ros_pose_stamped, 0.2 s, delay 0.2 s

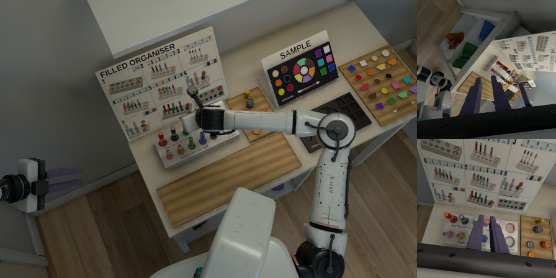R 593 -94 198, 53 7 -85, 14 -99 0, 14. L 478 291 261, 21 -62 -76, 80 -34 50, 23. Base. Camera 67 22 1284, 36 -11 -92, -31 -95 -1
right_pose: {position: {x: 0.5930, y: -0.0940, z: 0.1979}, orientation: {x: -0.959, y: -0.066, z: -0.276, w: 0.019}}
right_gripper: {position: 0.0140}
left_pose: {position: {x: 0.4782, y: 0.2907, z: 0.2611}, orientation: {x: 0.816, y: 0.461, z: -0.065, w: 0.342}}
left_gripper: {position: 0.0226}
base: {forward: 0.0000, left: 0.0000, turn_left: 0.000}

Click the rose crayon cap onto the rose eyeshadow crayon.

right_pose: {position: {x: 0.5475, y: 0.0023, z: 0.1724}, orientation: {x: -0.959, y: -0.067, z: -0.274, w: 0.021}}
right_gripper: {position: 0.0003}
left_pose: {position: {x: 0.4782, y: 0.2909, z: 0.2610}, orientation: {x: 0.816, y: 0.461, z: -0.065, w: 0.342}}
base: {forward: 0.0000, left: -0.0001, turn_left: 0.000}
